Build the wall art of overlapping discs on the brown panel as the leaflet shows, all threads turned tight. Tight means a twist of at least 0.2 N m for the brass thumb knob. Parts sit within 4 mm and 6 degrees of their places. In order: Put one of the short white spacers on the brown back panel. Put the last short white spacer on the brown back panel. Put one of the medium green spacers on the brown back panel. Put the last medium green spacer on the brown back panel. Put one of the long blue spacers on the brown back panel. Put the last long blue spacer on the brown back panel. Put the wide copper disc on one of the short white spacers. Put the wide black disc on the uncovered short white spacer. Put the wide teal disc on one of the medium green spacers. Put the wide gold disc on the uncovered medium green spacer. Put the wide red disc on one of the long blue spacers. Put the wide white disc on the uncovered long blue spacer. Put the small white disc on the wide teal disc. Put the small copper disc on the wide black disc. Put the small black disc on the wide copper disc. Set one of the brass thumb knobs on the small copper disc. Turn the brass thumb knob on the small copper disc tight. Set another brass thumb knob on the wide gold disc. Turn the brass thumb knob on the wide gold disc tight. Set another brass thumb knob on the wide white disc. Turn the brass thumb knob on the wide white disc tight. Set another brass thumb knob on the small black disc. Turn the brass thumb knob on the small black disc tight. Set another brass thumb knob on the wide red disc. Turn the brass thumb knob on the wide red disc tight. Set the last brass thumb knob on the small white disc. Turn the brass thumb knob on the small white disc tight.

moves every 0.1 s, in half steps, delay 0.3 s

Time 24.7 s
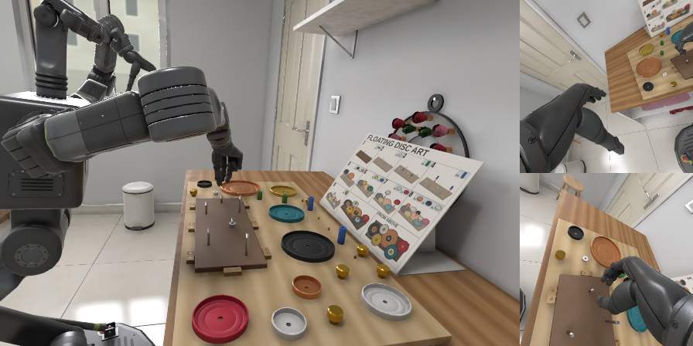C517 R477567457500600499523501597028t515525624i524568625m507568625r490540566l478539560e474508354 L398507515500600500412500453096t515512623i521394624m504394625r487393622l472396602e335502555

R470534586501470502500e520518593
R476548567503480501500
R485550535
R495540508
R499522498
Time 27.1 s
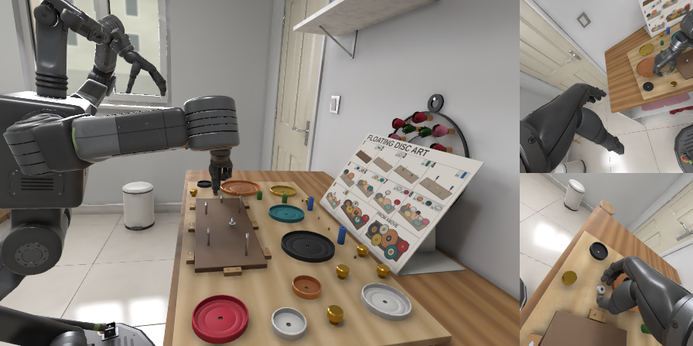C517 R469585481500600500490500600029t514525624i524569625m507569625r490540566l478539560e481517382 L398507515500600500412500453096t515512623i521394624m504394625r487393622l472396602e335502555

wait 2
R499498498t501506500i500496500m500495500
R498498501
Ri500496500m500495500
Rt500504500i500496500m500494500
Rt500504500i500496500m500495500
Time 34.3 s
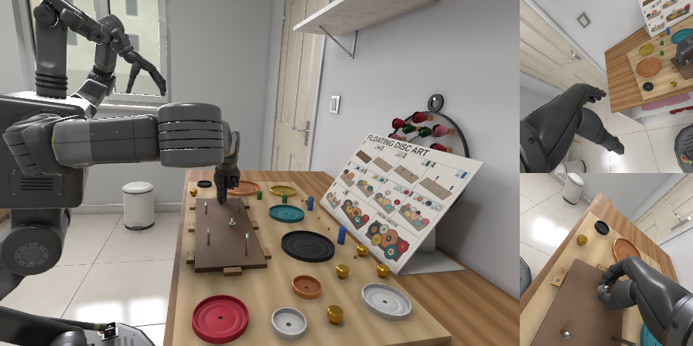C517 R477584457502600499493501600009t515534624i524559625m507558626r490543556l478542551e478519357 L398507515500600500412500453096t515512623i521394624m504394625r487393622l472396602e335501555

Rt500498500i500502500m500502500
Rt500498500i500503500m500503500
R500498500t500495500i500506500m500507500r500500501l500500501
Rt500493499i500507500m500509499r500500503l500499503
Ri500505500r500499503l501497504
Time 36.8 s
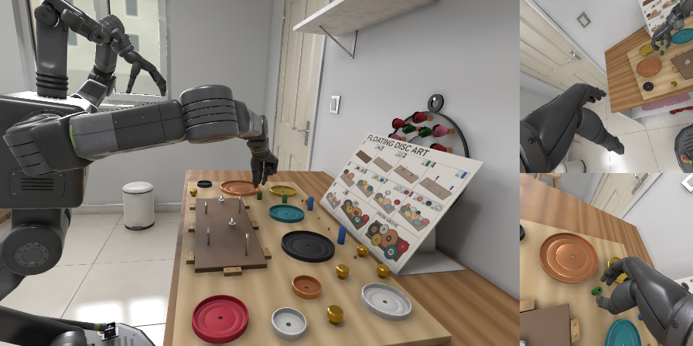C517 R506575478499600499538501592028t515525625i524568625m507569626r490540566l478539559e480514381 L398507515500600500412500453096t515512623i521394624m504394625r487393622l472396602e335502555

hold
hold
R501514497
R503528497
R500534496
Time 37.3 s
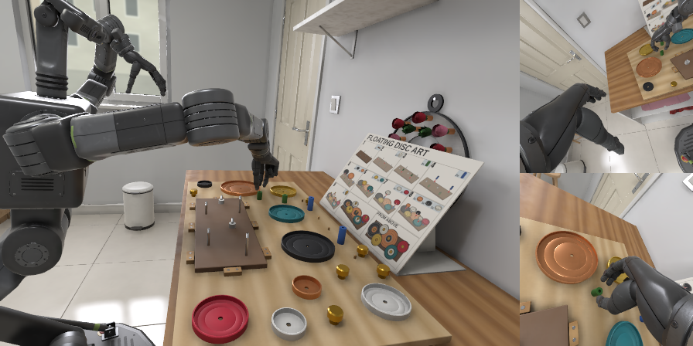C517 R507577479499600500538501592028t515525625i524568625m507569626r490540566l478539559e481514381 L398507515500600500412500453096t515512623i521394624m504394625r487393622l472396602e335502555

R499528496
R499518498
R499508498
hold
hold
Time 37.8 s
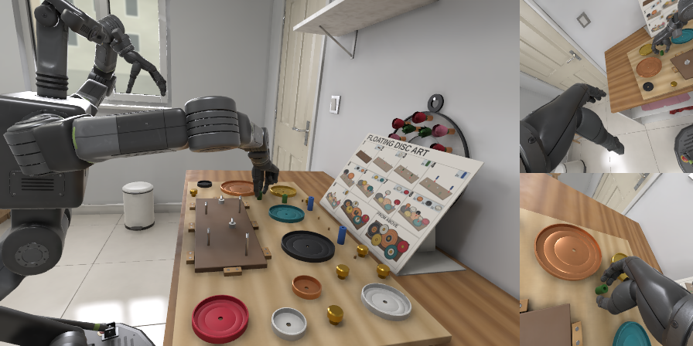C517 R507584479499600500538501592028t515525625i524568625m507569626r490540566l478539559e481518382 L398507515500600500412500453096t515512623i521394624m504394625r487393622l472396602e335502555

hold
Rt500505500i500496500m500494500
hold
Rt500505500i500496500m500494500
Rt500505500i500496500m500494500
Rt500504500i500496500m500494500
Rt500505500i500495500m500494500
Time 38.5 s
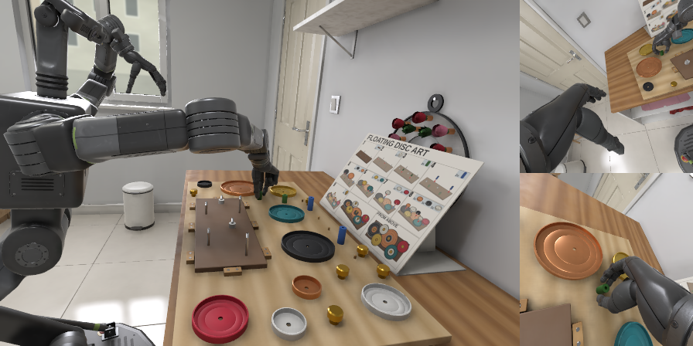C517 R507584479499600500538501592022t515529625i524566625m507565626r490540566l478539559e482518382 L398507515500600500412500453096t515512623i521394624m504394625r487393622l472396602e335502555

Rt499500500i500495500m500499499
Ri500495500
Rt500504499i499499500m500497499
Rt501510497i499499499m499494499r500500499l501500499
Rt502513496i499498498m499494498r500500497l501500497
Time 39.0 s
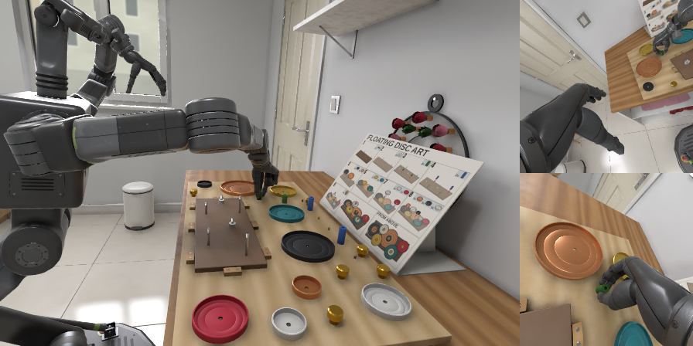C517 R507584479499600500538501592012t515533625i524560626m507558626r490540566l478539559e482518382 L398507515500600500412500453096t515512623i521394624m504394625r487393622l472396602e335502555

hold
Rt501510498i499496499m500494498r500500497
Rt500509498i499495499r500500497l500500498
Rl500500498
Rr500500497l500501498
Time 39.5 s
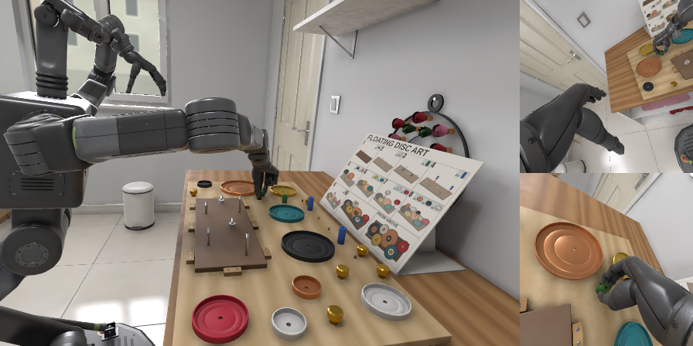C517 R507584479499600500538501592009t516535624i524560625m506557626r490540563l479539557e482518382 L398507515500600500412500453096t515512623i521394624m504394625r487393622l472396602e335502555

hold
Rt499510497r500501497l500501498
hold
R499494498
R499476496r499501498l500501498
R496450495e494474489
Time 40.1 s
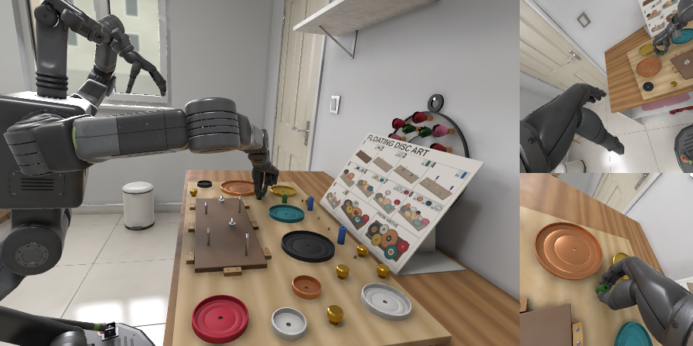C517 R507584479499600500538501592009t516534625i524559625m506557626r490540559l479540554e482518382 L398507515500600500412500453096t515512623i521394624m504394625r487393622l472396602e335502555

R488426485e490460480
R477414472r500502499e487458464
R459422453e484458444
R447444437e481464430
R438470425t499511497m500494497
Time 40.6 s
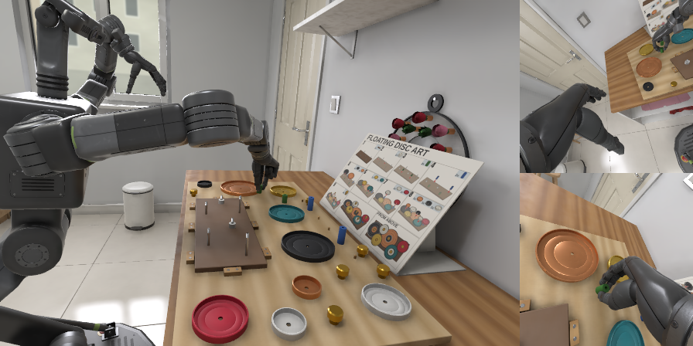C517 R507576478499600500538501592009t515534625i524559625m506557626r490541556l478542551e481514380 L398507515500600500412500453096t515512623i521394624m504394625r487393622l472396602e335502555

R435486422t500512496i499495498m500493496
R430496419t500513496i499494498
R429500418
R429500418e467506418
R432500421e464508420
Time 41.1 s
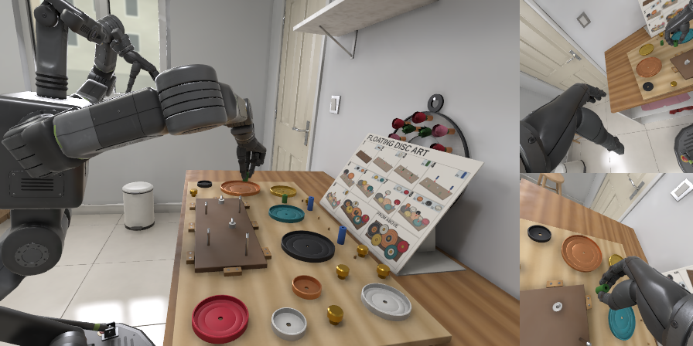C517 R493564462500600500538500592009t515534625i523559625m506557626r490543556l478542551e476507362 L398507515500600500412500453096t515512623i521394624m504394625r487393622l472396602e335502555

R433504423e463518424
R439512429e465528430
R456520450e476524451
R475526473
R490522491
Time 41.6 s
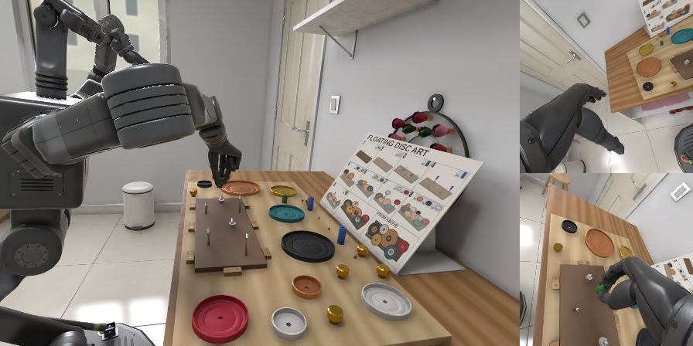C517 R476564442500600500538500592009t515534625i524559625m507557626r490543556l478542551e467509341 L398507515500600500412500453096t515512623i521394624m504394625r487393622l472396602e335502555

R499514498
hold
hold
hold
R498504501499500496500
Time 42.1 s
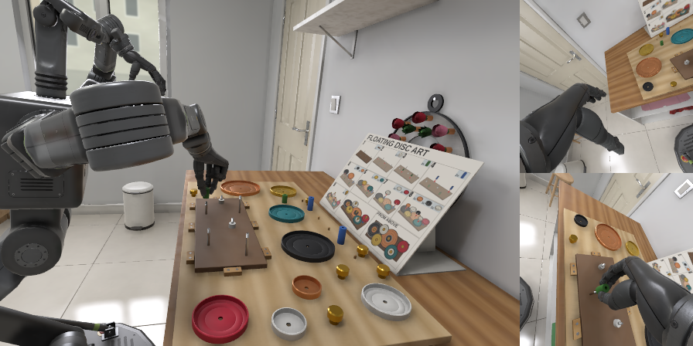C517 R469569435499600500538500592009t515534625i524559625m507557626r490543556l478542551e464514334 L398507514500600500412500453096t515512623i521394624m504394625r487393622l472396602e335502555

R498508501499500492500
hold
hold
hold
hold
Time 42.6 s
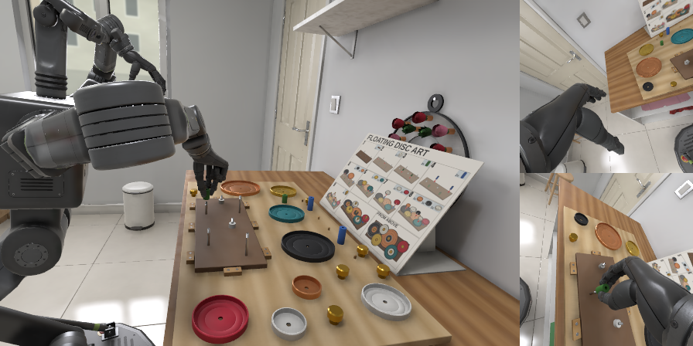C517 R469570435502600499538500592009t515534625i524559625m507557626r490543556l478542551e464514335 L398507514500600500412500453096t515512623i521394624m504394625r487393622l472396602e335502555

R498500501
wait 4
R499500498
R499504498
R499508498
R499510498
R500510500
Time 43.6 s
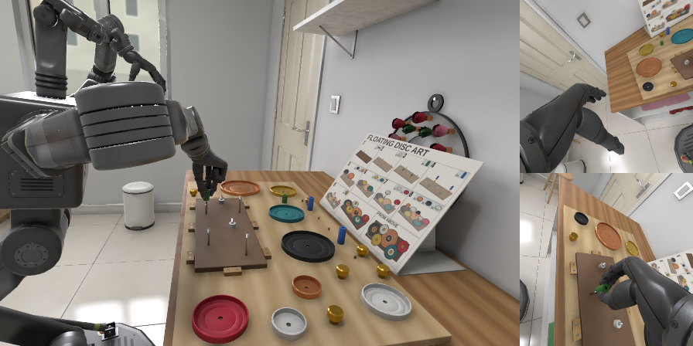C517 R469571435503600499538500592009t515534625i524559625m507557626r490543556l478542551e465514335 L398507514500600500412500453096t515512623i521394624m504394625r487393622l472396602e335502555

R500512500
R500512500
R500512500
R500510500
R499510498
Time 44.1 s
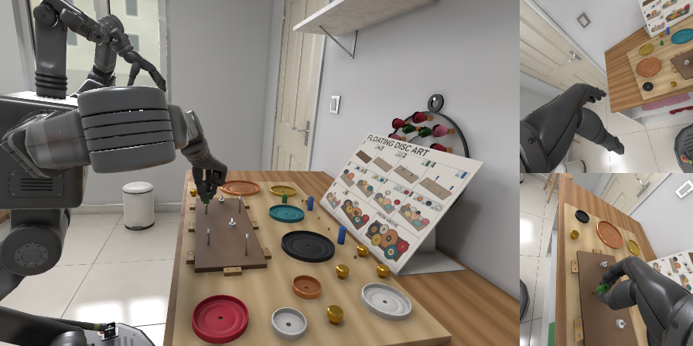C517 R469573435503600499538500592009t515534625i524559625m507557626r490543556l478542551e465515335 L398507514500600500412500453096t515512623i521394624m504394625r487393622l472396602e335502555

R500510500
R500512500
R500512500
R498510501
R498510501
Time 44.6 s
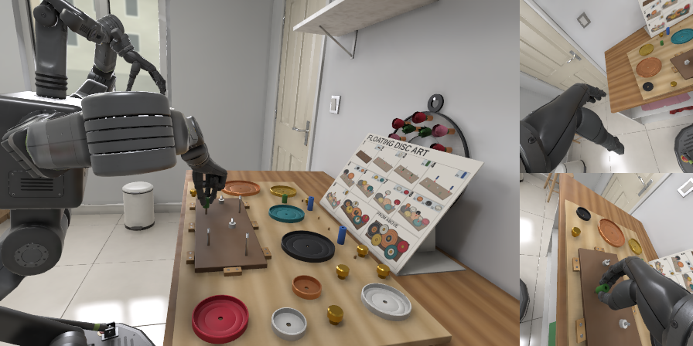C517 R469576435503600499538500592009t515534625i524559625m507557626r490543556l478542551e465516335 L398507514500600500412500453096t515512623i521394624m504394625r487393622l472396602e335502555

R500510500
R500512500
R500510500
R498508501
hold
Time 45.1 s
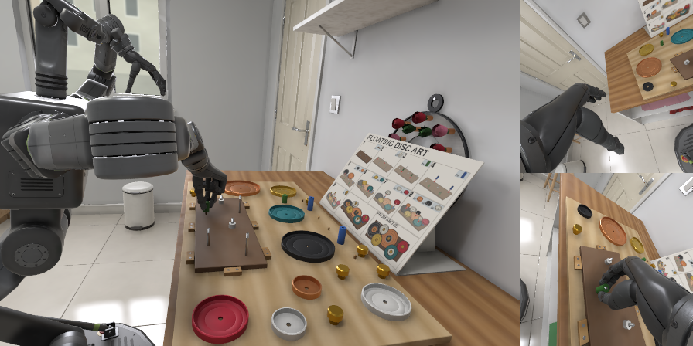C517 R469580435503600499538500592009t515534625i524559625m507557626r490543556l478542551e466518335 L398507514500600500412500453096t515512623i521394624m504394625r487393622l472396602e335502555

hold
R500500500
hold
Rt501512496i499495498m499494498
Rt500505498i500498499m500498499
Rt500499500i500501500m500501500
Rt500499500i500501500
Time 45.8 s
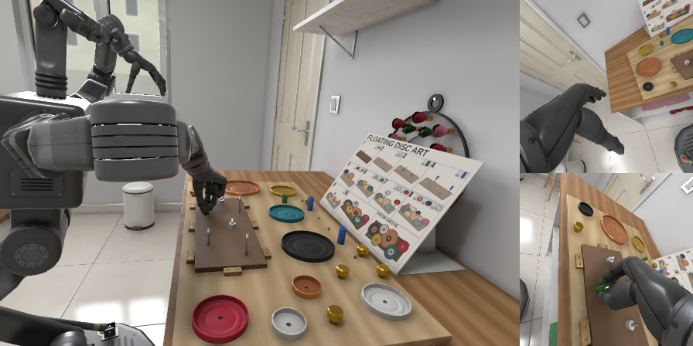C517 R469582435503600499538500592009t515534625i524559625m507557626r490543556l478542551e466518336 L398507514500600500412500453096t515512623i521394624m504394625r487393622l472396602e335502555

Rt500498500i500502500m500502500
Rt500498500i500502500m500502500
Rt500496500i500505500m500505500
Rt500493500i500508501m500510500r500499502l500499501
Ri500506501m500508500r500498506l501498505
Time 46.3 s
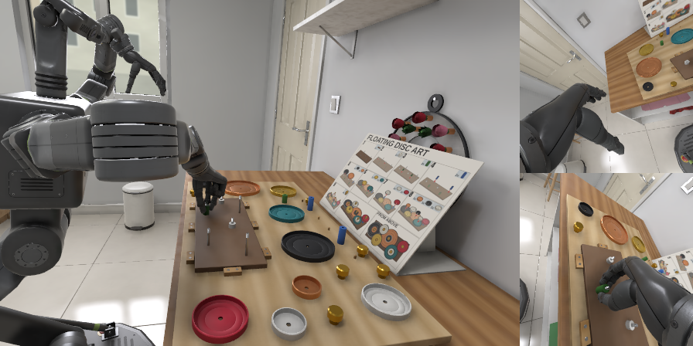C517 R469581435503600499538500592013t515532625i524560625m506559626r490543556l478542551e466518336 L398507514500600500412500453096t515512623i521394624m504394625r487393622l472396602e335502555

Ri500503500r500498504l500498504
Rr500499507
Rr500499505l501498503
Ri500501500l501499503
R500494500r500500502
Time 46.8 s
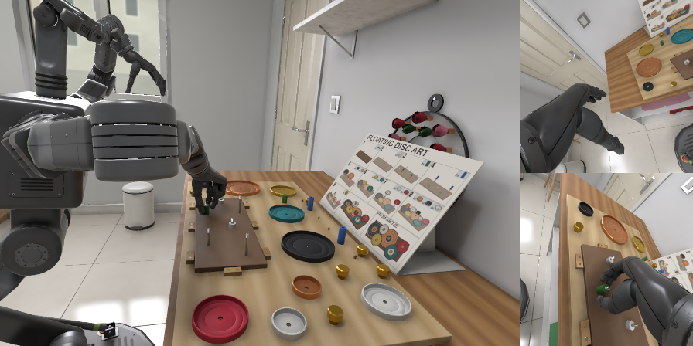C517 R469582435503600499538500592028t514525625i524568626m506569626r490541560l478540555e466518336 L398507514500600500412500453096t515512623i521394624m504394625r487393622l472396602e335502555

R500490500
R500472500r500500501l500500501e494482496
R502452499
R517438511500502500500l500500501
R539438526500504500500l500501501
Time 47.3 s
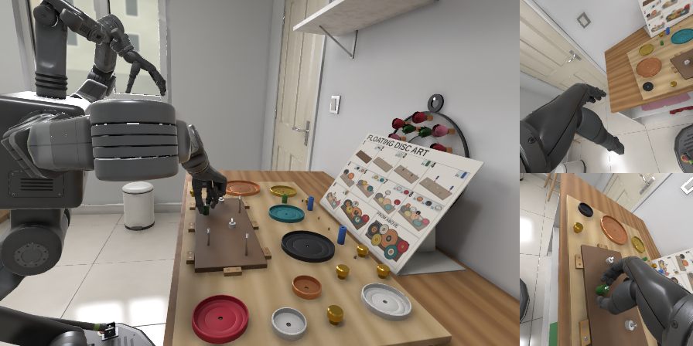C517 R469581435503600499538500592029t514525625i524569625m506569626r490540565l479538558e466518335 L398507514500600500412500453096t515512623i521394624m504394625r487393622l472396602e335502555

R564454545501506502500
R580478556499510503500e529472560
R589496561499510503500e532478569
R591498562500510500500e530484570
R591500562502510499500e529492572
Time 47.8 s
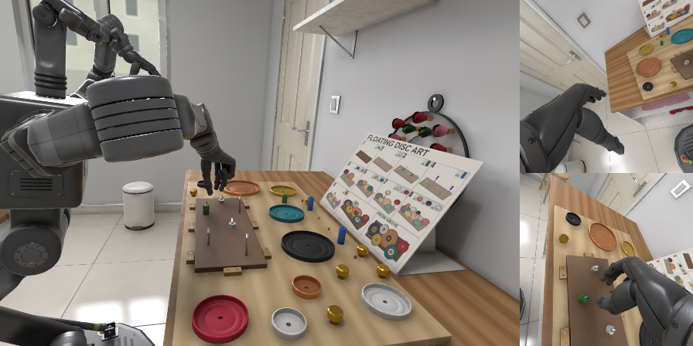C517 R476568440503600500541499591029t514525625i524569625m506569626r490540566l478539559e467511339 L397507514500600500412500453096t515512623i521394624m504394625r487393622l472396602e335501555

R591500560502512499500
R590500558503512501500
R591498560503510501500
R591498560502510499500e520508582
R590500558502510499500e517510585
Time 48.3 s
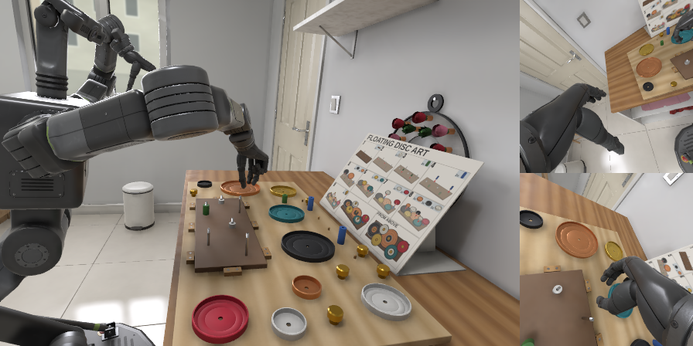C517 R499567456501600499549501587029t514525625i524569625m506569626r490540566l478539559e475508358 L398507515500600500412500453096t515512623i521394624m504394625r487393622l472396602e335502555

R584512554
R573526548501504497500
R547540529
R519542512
R504532499
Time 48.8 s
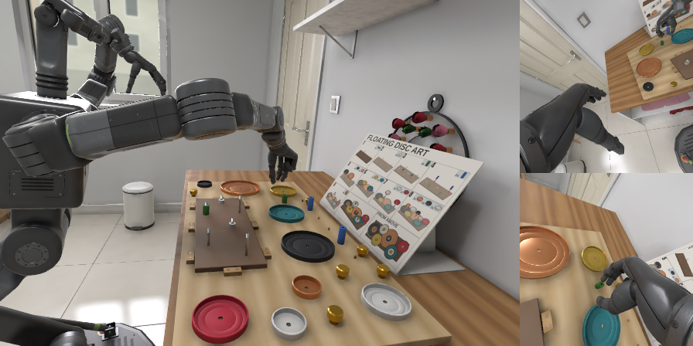C517 R522568471499600500555501583029t514525625i524569625m506569626r490540566l478539559e480512379 L398507515500600500412500453096t515512623i521394624m504394625r487393622l472396602e335501555

R499516496
R500504496
R499502496
hold
hold
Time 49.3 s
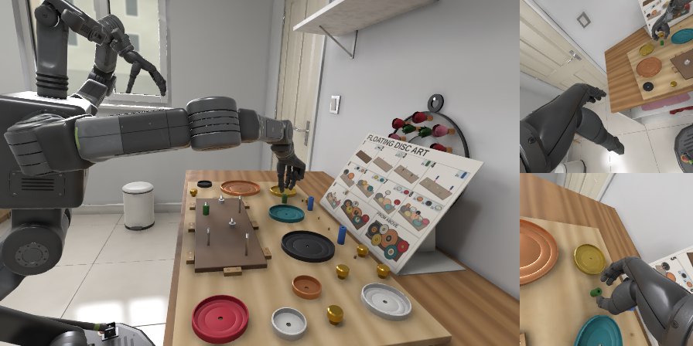C517 R529576475500600500556500583029t514525625i524569625m506569626r490540566l478539559e481518385 L398507515500600500412500453096t515512623i521394624m504394625r487393622l472396602e335502555

hold
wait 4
R499512498
R499528498
R499534498
R499528498e502508506
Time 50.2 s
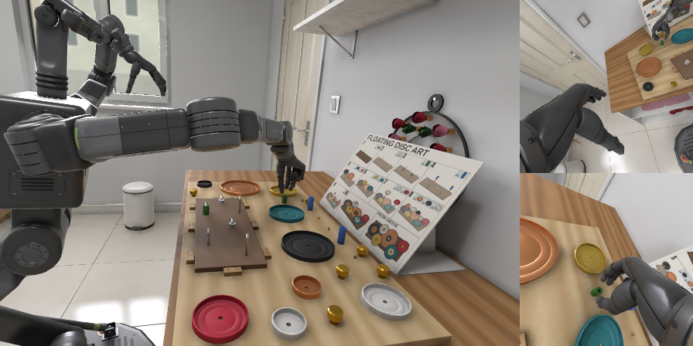C517 R529577475500600500556500583029t514525625i524569625m506569626r490540566l478539559e481518385 L398507515500600500412500453096t515512623i521394624m504394625r487393622l472396602e335502555

R499518498
R499506498500500500500
hold
R497498499
hold
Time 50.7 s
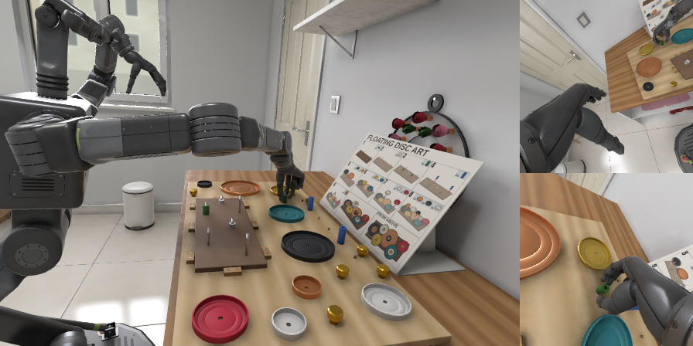C517 R529584475500600500556500583029t514525625i524569625m506569626r490540566l478539559e482521386 L398507515500600500412500453096t515512623i521394624m504394625r487393622l472396602e335502555

hold
R499498498
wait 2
Rt501506500i500495500m500494500
hold
Rt500506500i500495500m500494500
Rt500505500i500495500m500494500
Rt500505500i500495500m500494500
Rt500505500i500495500m500494500
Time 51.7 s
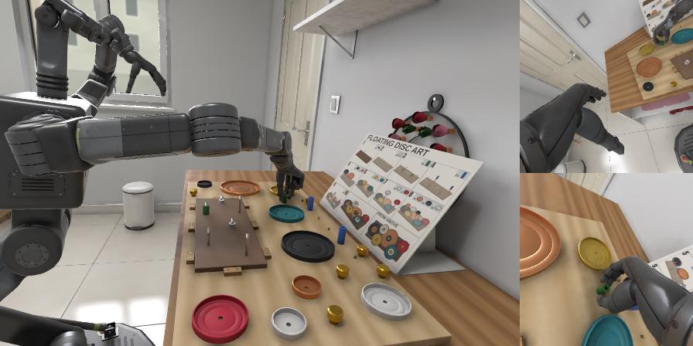C517 R529584475500600500556500583022t515529625i524565625m506565626r490540566l478539559e482521386 L398507515500600500412500453096t515512623i521394624m504394625r487393622l472396602e335502555

Rt500500499i500494500m500499499
Ri500494500
Rt500506498i499499499m500495498
Rt501512497i499499498m500493498r500500498l501500499
Rr500500497l501500497
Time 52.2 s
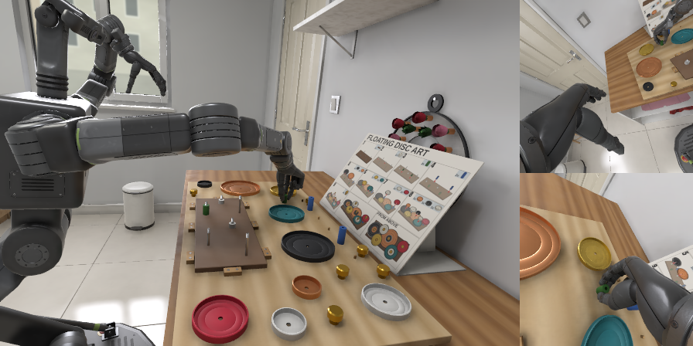C517 R529584475500600500556500583012t515532625i524559626m507560627r490540566l478539559e482521386 L398507515500600500412500453096t515512623i521394624m504394625r487393622l472396602e335502555

Rt501512498i499497499
Rt501511497i499496499m499493497r500500497l501500497
Rm499492497r500500497l501500498
Rt501511497l500500498
Ri499495499r500500497l500500498
